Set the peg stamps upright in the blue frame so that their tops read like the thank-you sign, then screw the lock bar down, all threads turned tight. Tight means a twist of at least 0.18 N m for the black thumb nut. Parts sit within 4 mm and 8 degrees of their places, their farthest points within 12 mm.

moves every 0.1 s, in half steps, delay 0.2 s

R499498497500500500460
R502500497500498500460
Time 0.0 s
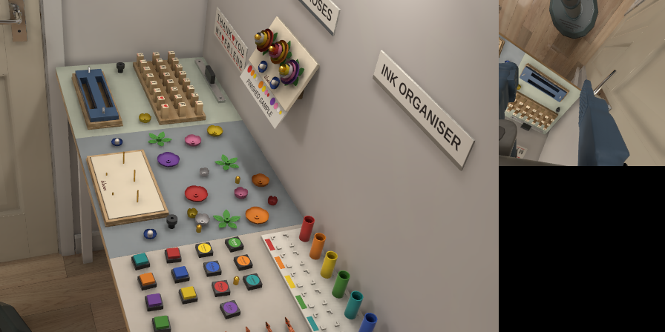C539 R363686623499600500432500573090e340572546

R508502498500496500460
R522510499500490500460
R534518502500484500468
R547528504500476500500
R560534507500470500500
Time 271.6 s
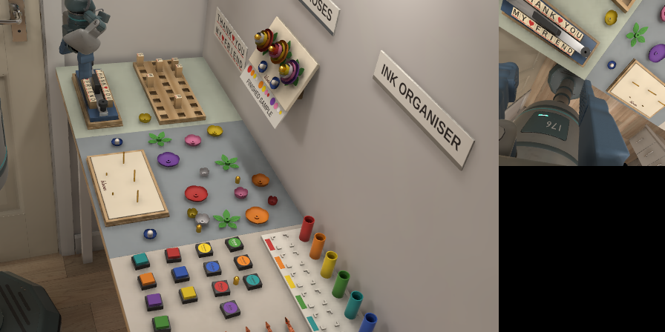C539 R422722589501600500562500421090e381577567

R488490493
hold
R498498499
hold
hold
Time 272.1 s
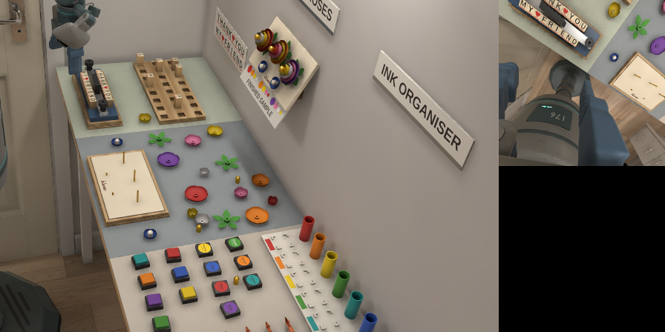C539 R418718586500600500562500421090e374573563

hold
hold
hold
hold
hold
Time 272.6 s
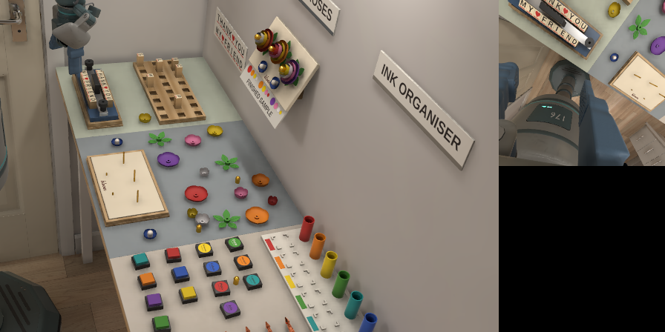C539 R418718587500600500562500421090e374574563

hold
hold
hold
hold
hold
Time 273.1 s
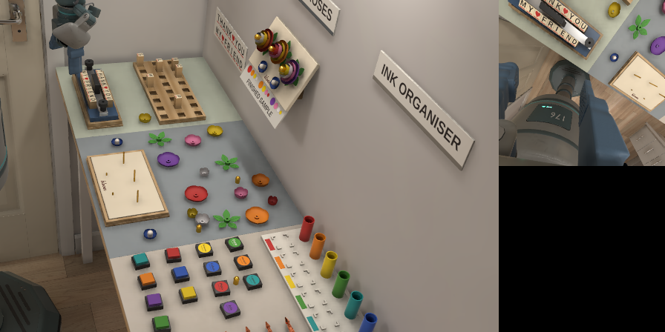C539 R418718587500600500562500421090e374574563

done
